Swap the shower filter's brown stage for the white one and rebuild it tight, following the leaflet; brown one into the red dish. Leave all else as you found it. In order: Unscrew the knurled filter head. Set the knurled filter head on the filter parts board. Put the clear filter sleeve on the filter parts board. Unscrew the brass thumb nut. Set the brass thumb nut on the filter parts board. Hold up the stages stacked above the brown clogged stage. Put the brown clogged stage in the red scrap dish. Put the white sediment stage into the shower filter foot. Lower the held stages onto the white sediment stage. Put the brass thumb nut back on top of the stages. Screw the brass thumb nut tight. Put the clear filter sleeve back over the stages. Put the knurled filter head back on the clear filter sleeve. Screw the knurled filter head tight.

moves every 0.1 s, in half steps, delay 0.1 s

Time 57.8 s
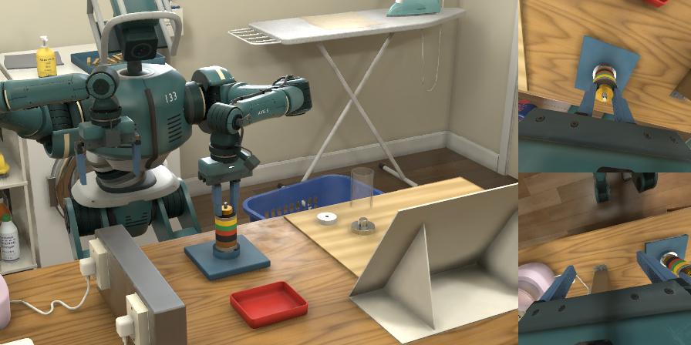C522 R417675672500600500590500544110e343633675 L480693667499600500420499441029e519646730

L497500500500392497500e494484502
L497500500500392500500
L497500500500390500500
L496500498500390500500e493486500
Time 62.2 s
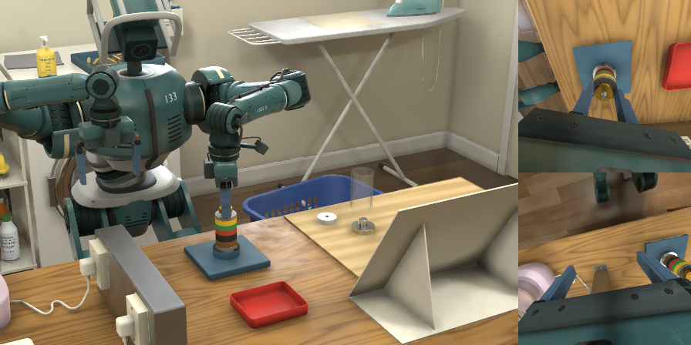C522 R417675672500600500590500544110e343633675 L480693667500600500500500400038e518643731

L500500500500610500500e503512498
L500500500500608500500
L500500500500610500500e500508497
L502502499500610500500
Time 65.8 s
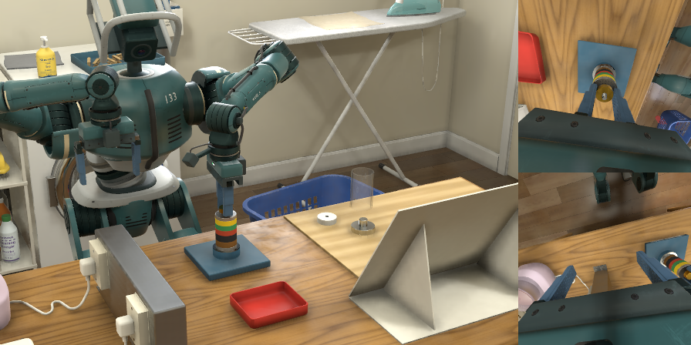C522 R417675672500600500590500544110e343633675 L479692667499600500457500590029e510626734

hold
hold
hold
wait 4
L500498500500546500510
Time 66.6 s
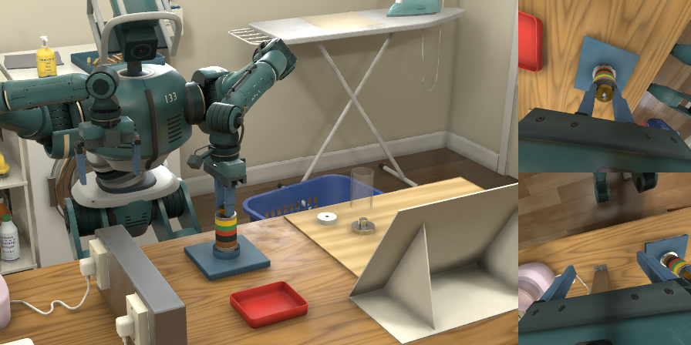C522 R417675672500600500590500544110e343633675 L479692667499600500448500586029e509625734

L500498500500592500500
L500498500500608500500e515518497
L500500500500610500500
L500500500501612502500
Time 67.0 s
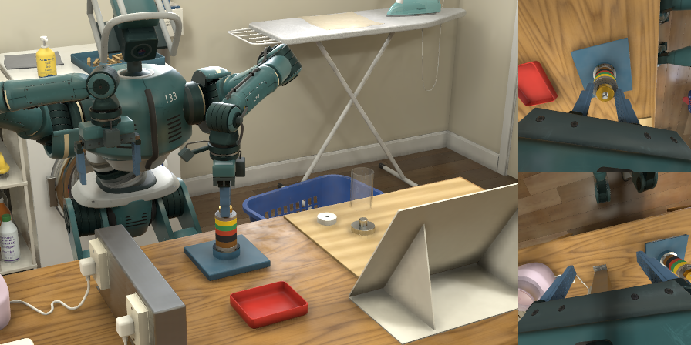C522 R417675672500600500590500544110e343633675 L480692667500600500511500599039e512628734

L500502500501610502500e512520496
L500502500500608500500
L498500501500610500500
L500500500501610502500e509520496
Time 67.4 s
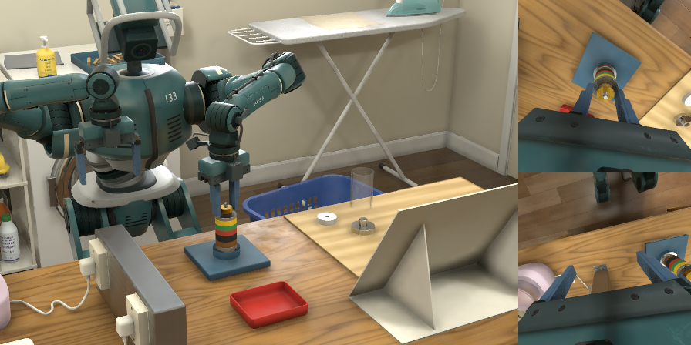C522 R417675672500600500590500544110e343633675 L480692667500600500581500558039e515633733

L502500499501610502500
L500500500500610500500e506514498
L500500500498610501500
L500500500500610500500
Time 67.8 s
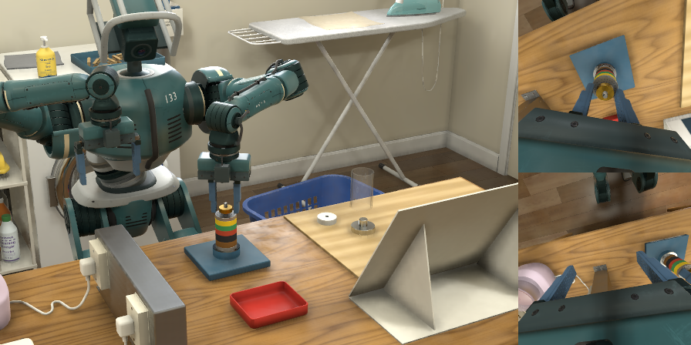C522 R417675672500600500590500544110e343633675 L480692667500600500598500480039e516637732

L500502500500612500500e505514497
L500500500501608502500
L500498500501610502500
L500500500500610500500e503512498
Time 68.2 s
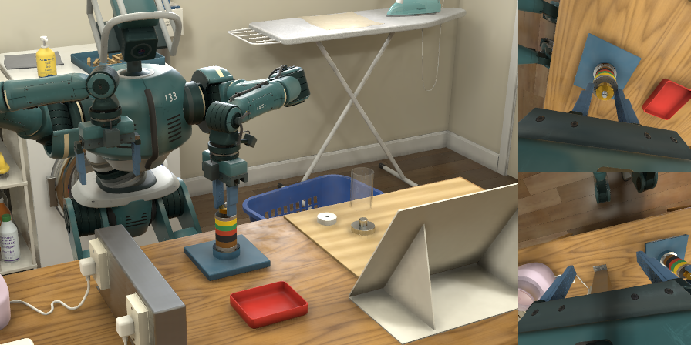C522 R417675672500600500590500544110e343633675 L480692667500600500550500414039e518641731

L500502500498610501500
L500500500498610501500
L500502500500610500500e500510497
L500500500500610500500
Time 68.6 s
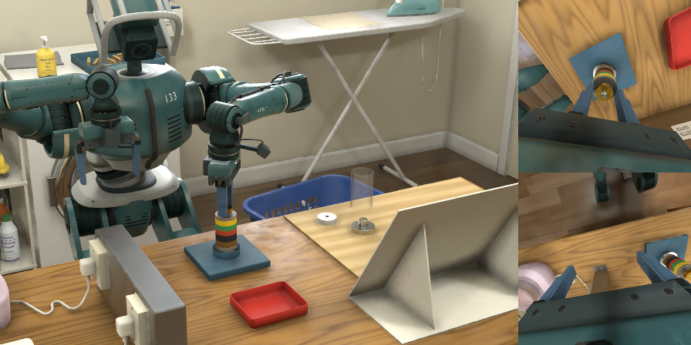C522 R417675672500600500590500544110e343633675 L480692667500600500470500405039e519644730

L500498500500610500500
L500500500500610500500e503512498
L500502500501610502500
L500500500501610502500e502508499
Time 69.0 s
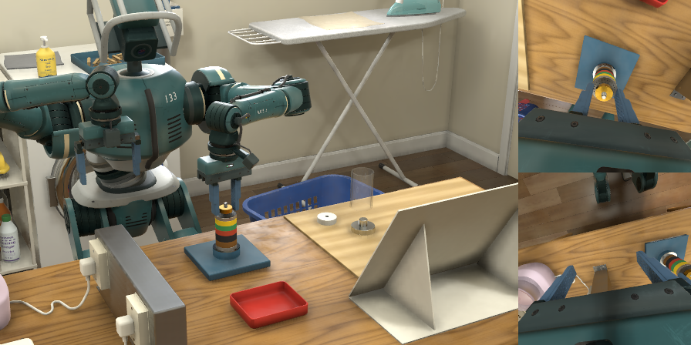C522 R417675672500600500590500544110e343633675 L480692667500600500409500459039e519647730

L500500500498602501482
L500498500498558501500
L500500500500504500500
L499500498500450500500e497494500
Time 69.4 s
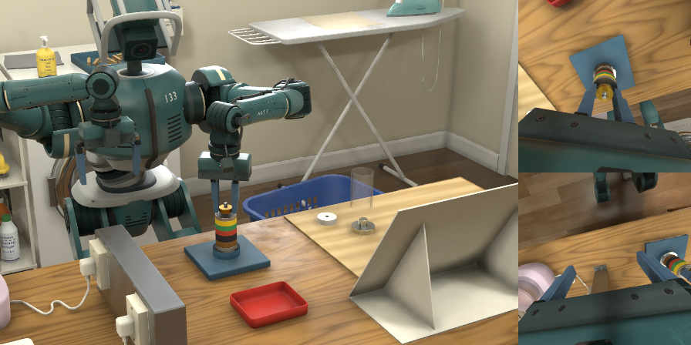C522 R417675672500600500590500544110e343633675 L480692667500600500401500514029e520648730

L499500498500410500500
L499500498500392500500e497486502
L499500498502390499500
L497500500502388499500
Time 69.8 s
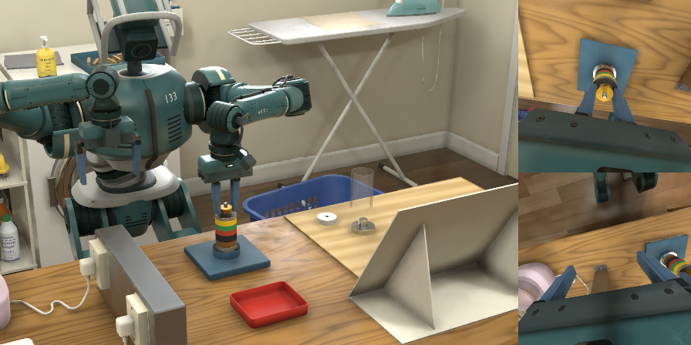C522 R417675672500600500590500544110e343633675 L480692667499600500413499450029e520647730

L497500500500390497500e495482503
L497500500500390497500
L497500500500390500500
L497500500500390500500e496486501
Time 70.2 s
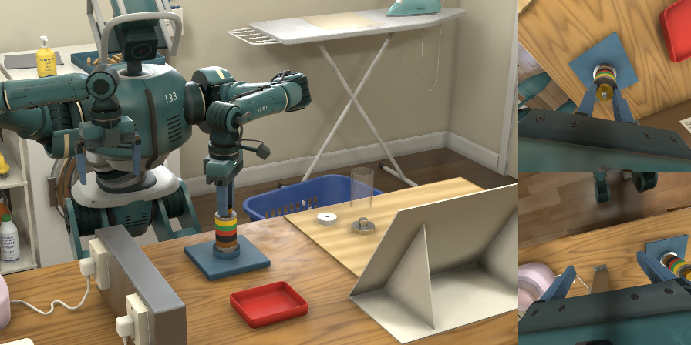C522 R417675672500600500590500544110e343633675 L480692667500600500478500402029e519644731

L497500500500390500500
L496500498500390500500e494484502
L496500498500390500500
L498500497500390500500e492484503
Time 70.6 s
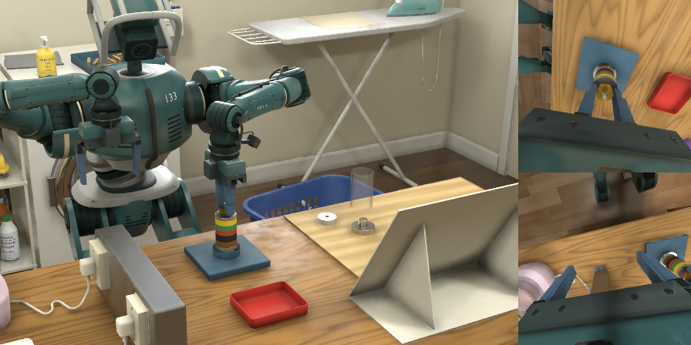C522 R417675672500600500590500544110e343633675 L480692667500600500557500418029e518641731

L498500497500390500500
L498500497499390498500e492482503
L498500497499388498500
L498500497499390498500e490480503
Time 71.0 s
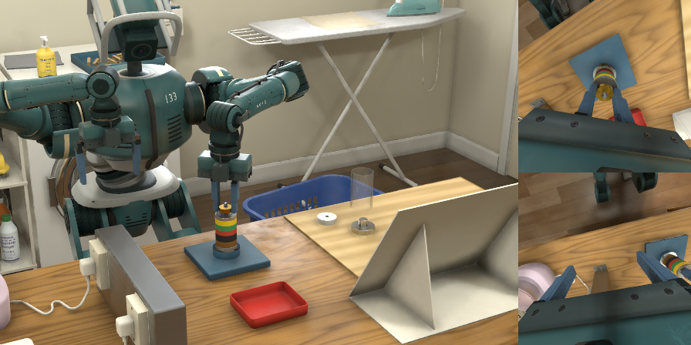C522 R417675672500600500590500544110e343633675 L480692667500600500599500487029e517638732

L498500497499392498500
L498500497499390498500e488478504
L499500498500390500500
L499500498500390500500e487478502
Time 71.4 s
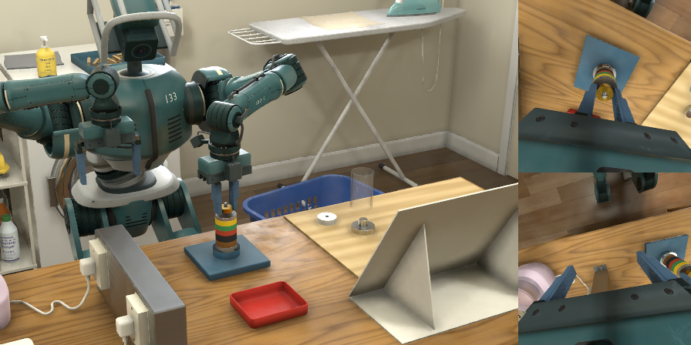C522 R417675672500600500590500544110e343633675 L480692667500600500577500564029e515634733

L499500498500392497500
L499500498500390497500
L499500498500390500500e482478503
L499500498500390500500
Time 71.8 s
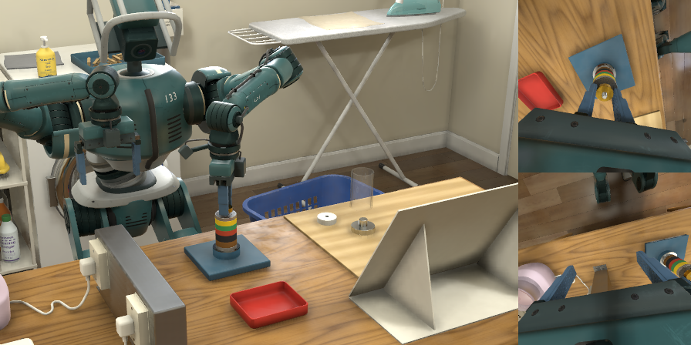C522 R417675672500600500590500544110e343633675 L480692667500600500505500600029e513630734

L499500498502400499500
L499500498500438500500
L499500498500478500500
hold
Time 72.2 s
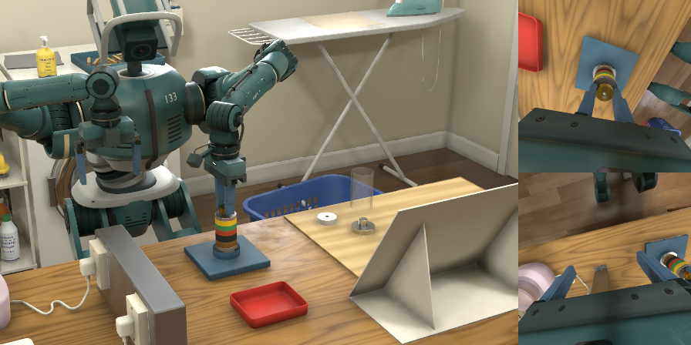C522 R417675672500600500590500544110e343633675 L480692667500600500449500586029e510626734

hold
L499500498500546500510e504504499
L499500498498594501500
L500500500501610502500e517522496
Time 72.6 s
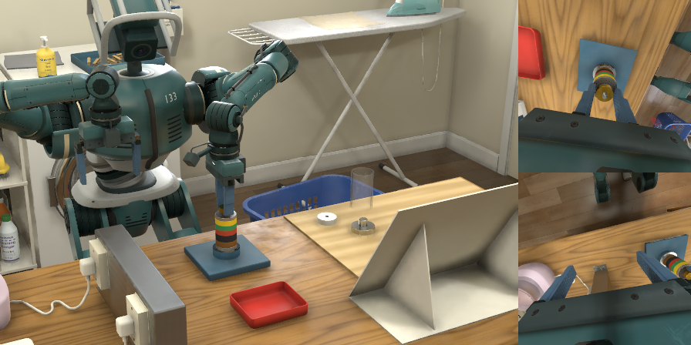C522 R417675672500600500590500544110e343633675 L479692667500600500470500595038e510626734

L501502502501608502500
L500500500500610500500e512518496
L500500500500612500500
L500500500500610500500
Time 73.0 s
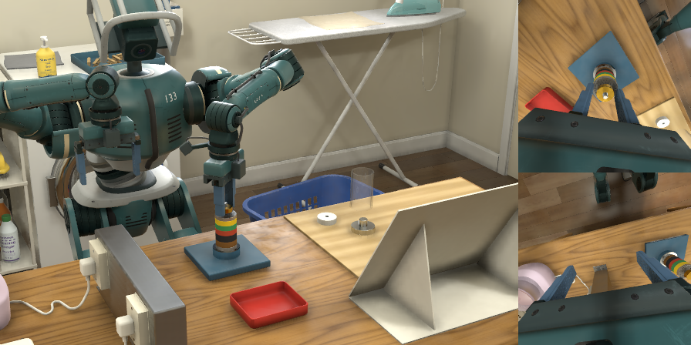C522 R417675672500600500590500544110e343633675 L479692667500600500551500586039e513631733

L502502499501608502500e510520497
L500502500501610502500
L500500500498610501500e508514497
L500500500498608501500
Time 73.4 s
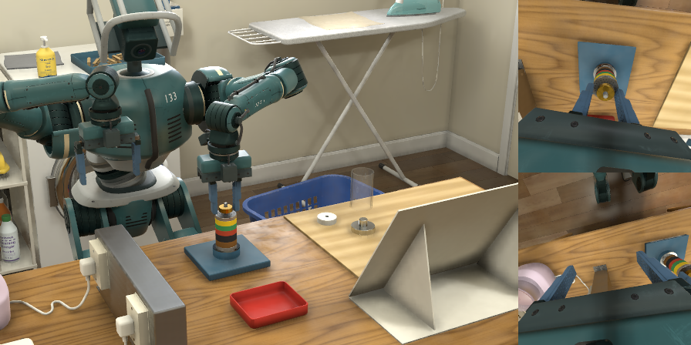C522 R417675672500600500590500544110e343633675 L479692667500600500598500520039e516635732

L500498500500610500500
L500500500500610500500e504516495
L500500500501608502500
L500500500500610500500e505516497
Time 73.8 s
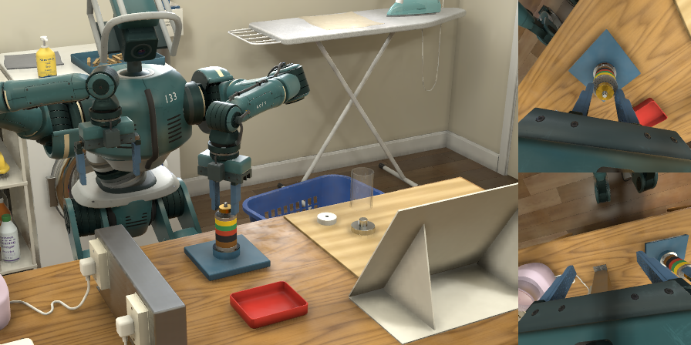C522 R417675672500600500590500544110e343633675 L480692667500600500581500441039e517639732

L500500500500610500500
L498500501500608500500e503510498
L500502500500610500500
L500500500500612500500
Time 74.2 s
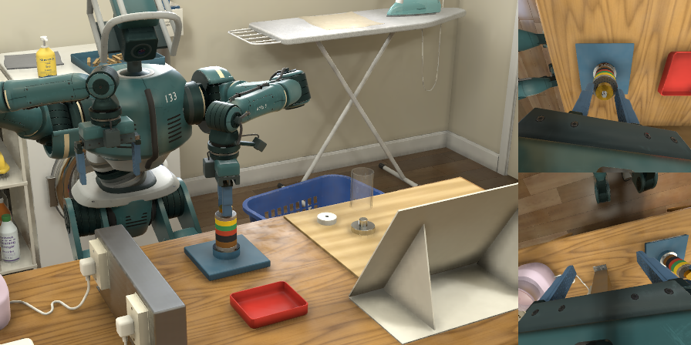C522 R417675672500600500590500544110e343633675 L480692667500600500511500401039e518642731

L500500500501610502500e502510499
L500500500501610502500
L500500500498610501500
L500500500498610501500e503510498
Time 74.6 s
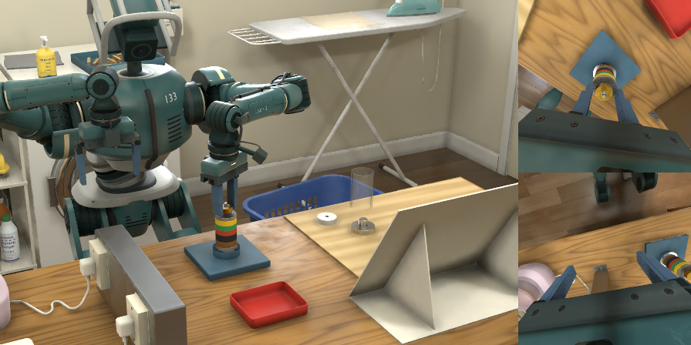C522 R417675672500600500590500544110e343633675 L480692667500600500433500426039e519645730

L500500500500608500500
L500500500500610500500
L500502500500602500482e502508499
L500500500500560500500
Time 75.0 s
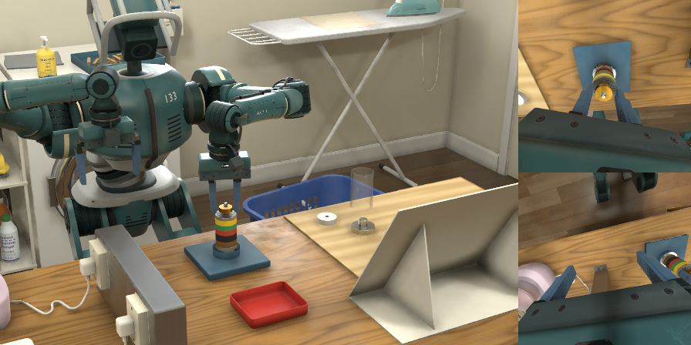C522 R417675672500600500590500544110e343633675 L480692667500600500400500498039e519648729

L500498500500506500500
L499498498500450500500
L499496498500410500500e498488504
L499496498500392500500
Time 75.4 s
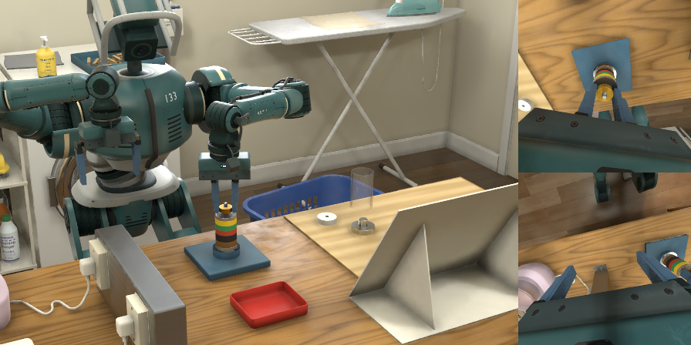C522 R417675672500600500590500544110e343633675 L480692667500600500401500489028e519648729

L499494498500390500490
L497492500499390498500e498484504
L497492500499390498500e496478505
L497492500499392498500e495482503
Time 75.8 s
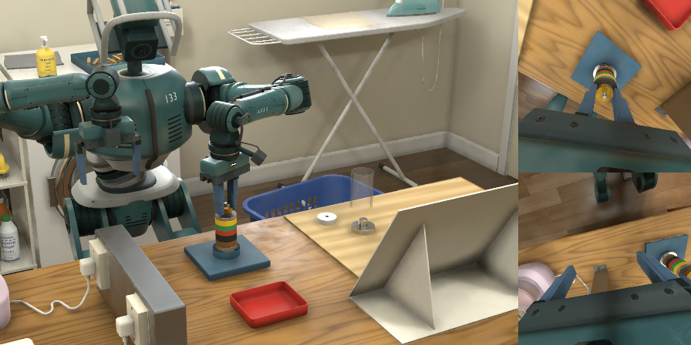C522 R417675672500600500590500544110e343633675 L480692667500600500441500419028e519646730

L497492500500390500500e494482502
L497492500500392500500
L497492500500392500500
L497492500500390500500e494482502
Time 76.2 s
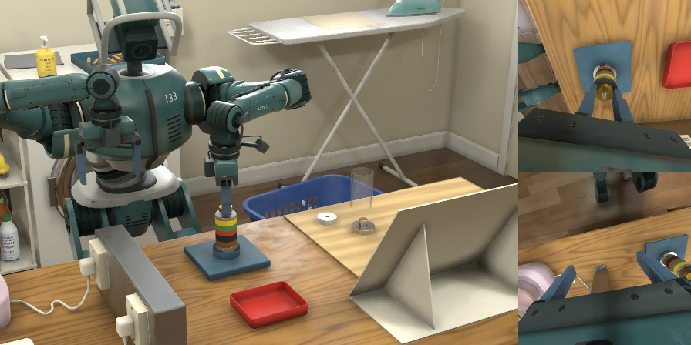C522 R417675672500600500590500544110e343633675 L480692667500600500519500402028e519642731

L497492500499390498500e492478503
L498492497499390498500e491480501
L498492497500392500500e491482501
L499492498500392500500e491480504
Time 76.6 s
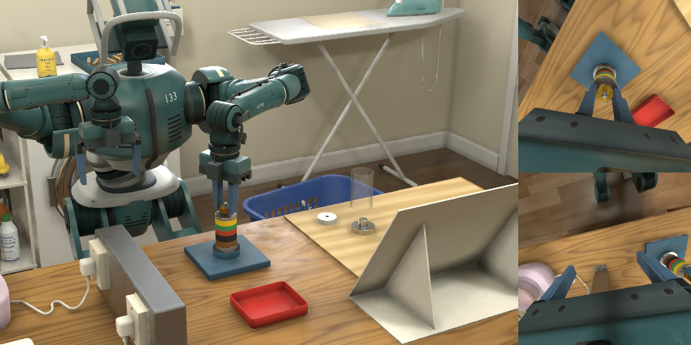C522 R417675672500600500590500544110e343633675 L480692667500600500585500448028e518639732

L499492498499392498500e491480504
L499492498499390498500e491478504
L499492498499390498500e491478504
L499492498499392498500e490480503
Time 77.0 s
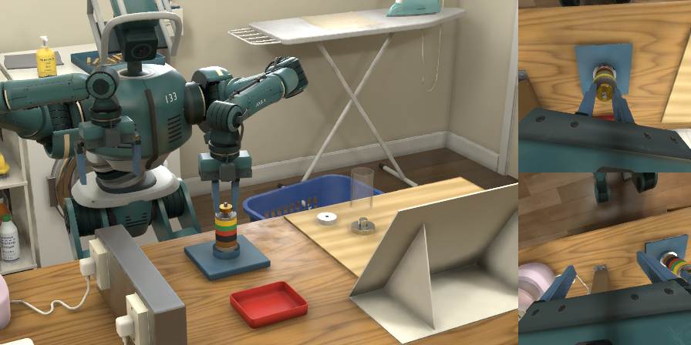C522 R417675672500600500590500544110e343633675 L480692667499600500596500528028e516635732

L499492498499390498500e488478504
L499492498500390497500e486476505
L499492498500390497500e485478503
L500494500500392497500e485478503
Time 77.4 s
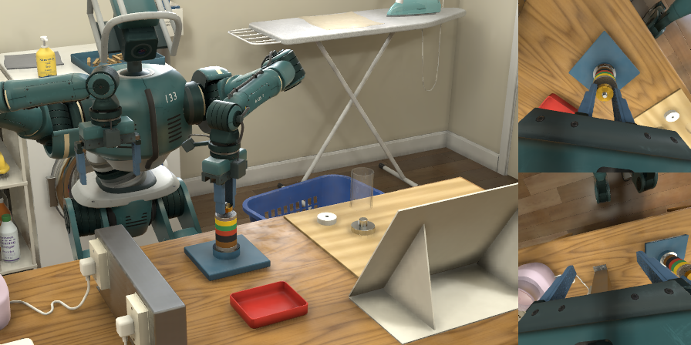C522 R417675672500600500590500544110e343633675 L480691667500600500544500590028e514631733

L500500500500392500500
L500500500500392500500e485478506
L500500500500398500500
L500500500499438498500
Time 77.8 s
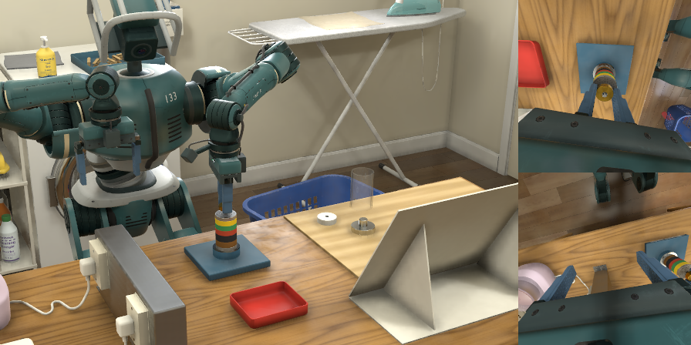C522 R417675672500600500590500544110e343633675 L480690667500600500465500594028e511626734

L501500502500478500500
hold
hold
L500500500
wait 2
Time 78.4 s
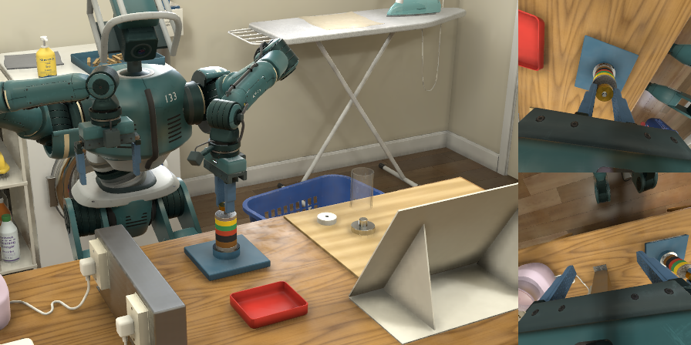C522 R417675672500600500590500544110e343633675 L480690667499600500448500585028e510625735

L500502500
hold
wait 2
L500476500
L502454499
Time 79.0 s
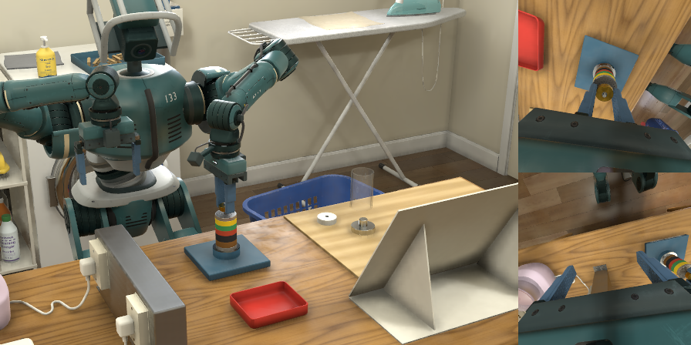C522 R417675672500600500590500544110e343633675 L480691667499600500448500586028e510625735

L513450501500506500500
L527458503500512500500e503486515
L548478505500522500500
R503500500500500500460 L563498509500530500500
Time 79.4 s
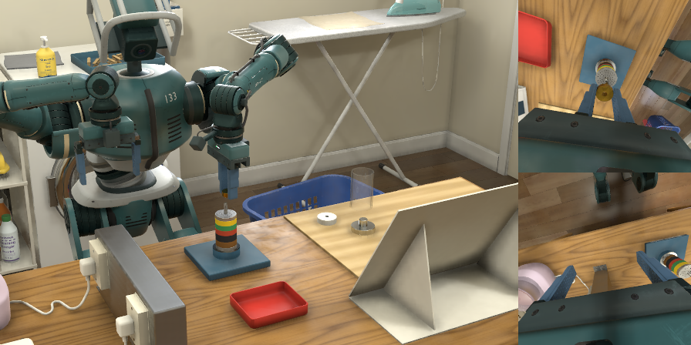C522 R417675672500600500590500544110e343633675 L483681667499600500452500588028e510623737

R523500498500494500460 L570512509500534500500
R547502496500488500460 L573516509500536500500
R571502493500484500466 L573522509500536500500
R589502493500480500500 L570526509500534500500e534520517
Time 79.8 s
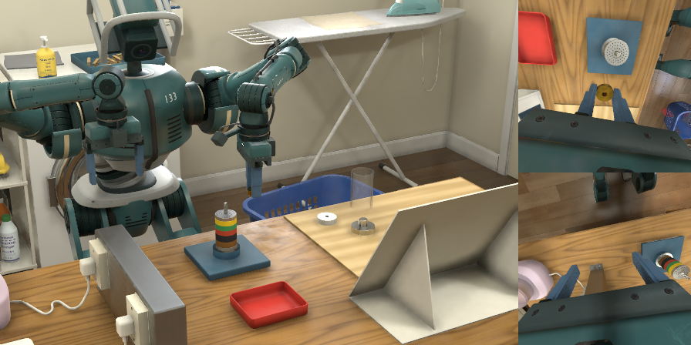C522 R422675672500600500588500548091e348633673 L497682669499600500476500597028e519626741

R596504493500478500500 L570530509502536499500e529518516
R596504493500478500500 L569532510500536500500
R597504492499478498500 L569532510500536500500
R597506492497478500500e593498507 L567532509500534500500
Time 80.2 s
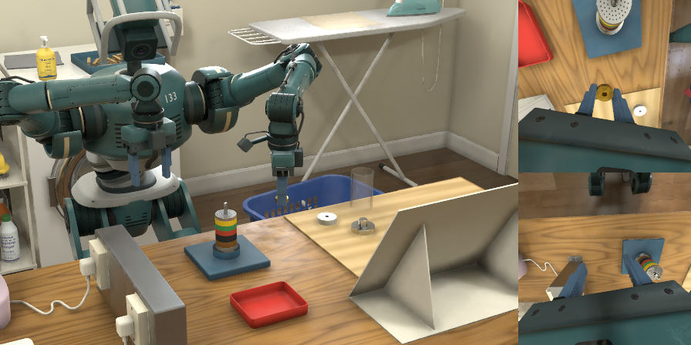C522 R442676670500600501579500561066e368631670 L513689671499600500503500600028e526631745

R596510493497476500500e594502512 L567532509500536500500
R595516492500476500500e594512514 L569532510500536500500
R592520491500478500500 L567532509500534500500
R587524492499480498500 L567532509500536500500
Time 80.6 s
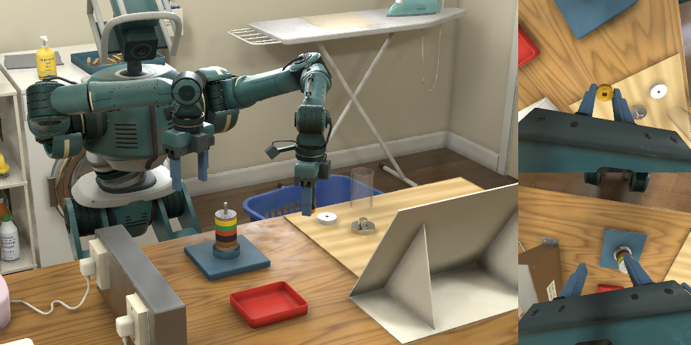C522 R463678668499600500567500574066e389632672 L528696673499600500529500596028e532638748

R570522495499482498500 L569532510500536500500
R547516496499488498500 L566532510499534498500e515522507
R525508497499494498500 L566534510499536498500e511520505
L563536509500536500500
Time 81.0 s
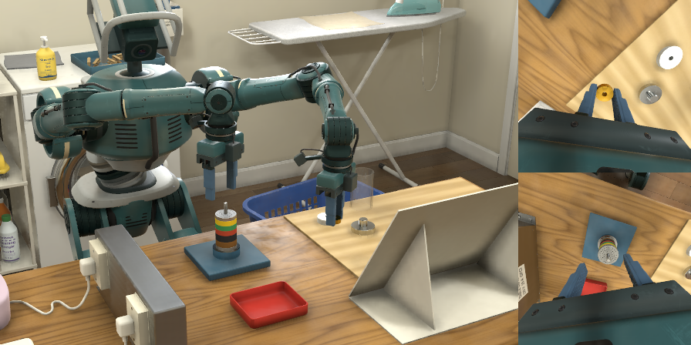C522 R479683667499600500557500582066e405637677 L543703675500600500554500584028e536644749

L546544506500536500500
L530554504500534500500
L513552501500528500500
L504544502500522500500
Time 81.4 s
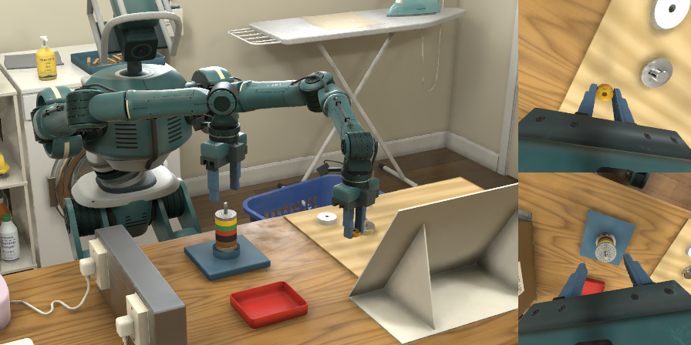C522 R480683667500600500556500583066e406637677 L554713676500600500574500567028e538650749

L498530501
L500520500500504500500
L500510500
L500508500
